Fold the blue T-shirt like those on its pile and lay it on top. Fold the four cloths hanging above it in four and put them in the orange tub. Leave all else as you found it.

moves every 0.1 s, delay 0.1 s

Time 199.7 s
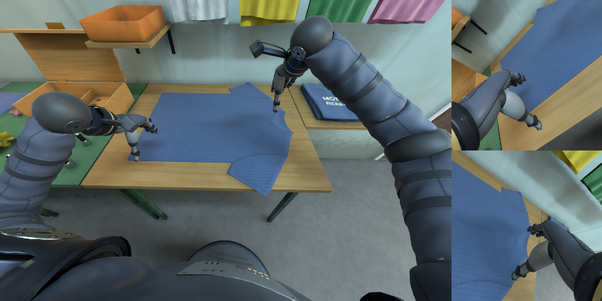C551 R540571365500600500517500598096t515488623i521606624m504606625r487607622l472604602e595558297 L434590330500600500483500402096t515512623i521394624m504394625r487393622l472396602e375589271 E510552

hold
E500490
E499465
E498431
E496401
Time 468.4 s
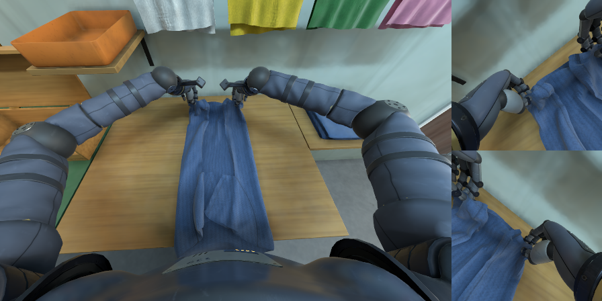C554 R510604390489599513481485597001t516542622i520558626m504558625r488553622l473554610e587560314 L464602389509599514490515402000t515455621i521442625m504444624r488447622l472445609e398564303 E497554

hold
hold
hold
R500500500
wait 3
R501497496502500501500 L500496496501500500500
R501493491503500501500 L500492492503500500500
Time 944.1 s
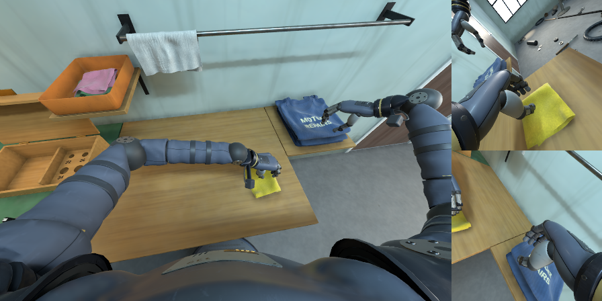C554 R603606358483598511431480570036t515521625i521572626m504572625r488573622l472575610e623586263 L543642321517598502403518486030t515475624i521430625m504430625r487429622l472427609e431584308 E497554

L518504512498498511500t500496500i500502500m500501500
L517506511498498511500t500499500m500501500e536497500
L514509508499498510500t500497500e531506495
L510511505499498508500t500501500e524511492
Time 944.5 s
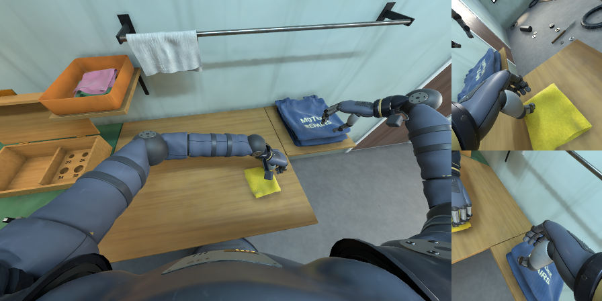C554 R603606358483598511431480570036t515521625i521572626m504572625r488573622l472575610e623586263 L550645326501600500402501483027t515474624i521431625m504431625r487431622l472428609e447580310 E497554

L506511503499499505500e517511493
L504507503500500503500e512507495
L502504501e505504497
Le501502499
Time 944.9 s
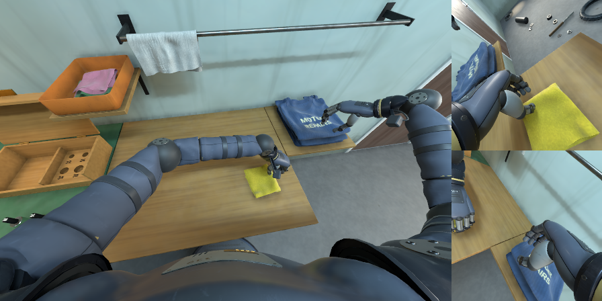C554 R603606358483598511431480570036t515521625i521572626m504572625r488573622l472575610e623586263 L553648327493600498402493482028t515474624i521432625m504431625r487431622l472429609e455585307 E497554

hold
hold
L500501500500499500500
L500504500
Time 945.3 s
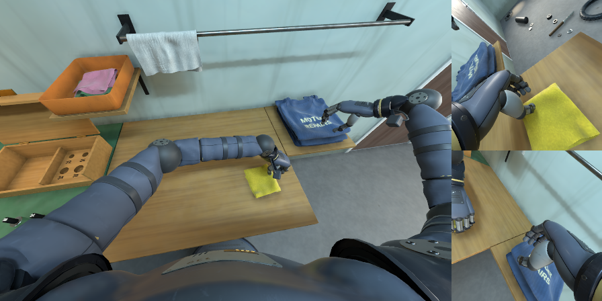C554 R603606358483598511431480570036t515521625i521572626m504572625r488573622l472575610e623586263 L553649327494600499402493481028t515475624i521432625m504431625r487431622l472429609e455585307 E497554

L500507499500499500500
L500508498500499500500e501510495
L500509498e501512493
L500509499500499500500e501511493
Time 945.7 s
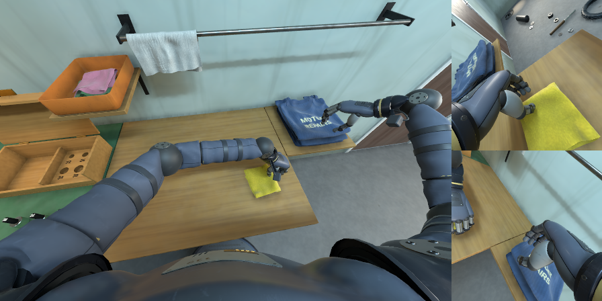C554 R603606358483598511431480570036t515521625i521572626m504572625r488573622l472575610e623586263 L553652327493600498402493480028t515475624i521432625m504431625r487431622l472429609e456588305 E497555

L500508500
L499509499
L499508500
L500507500
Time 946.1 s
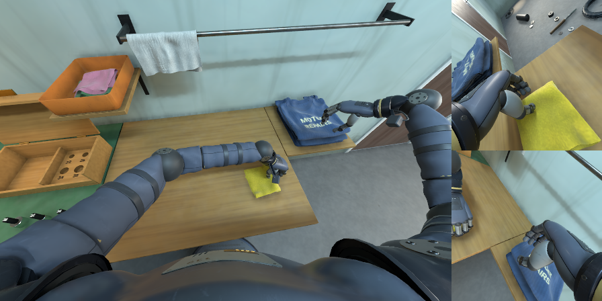C554 R603606358483598511431480570036t515521625i521572626m504572625r488573622l472575610e623586263 L552656327493600498402493479028t515475624i521432625m504431625r487431622l472429609e456591304 E497554

L500506500
L500504500
hold
hold
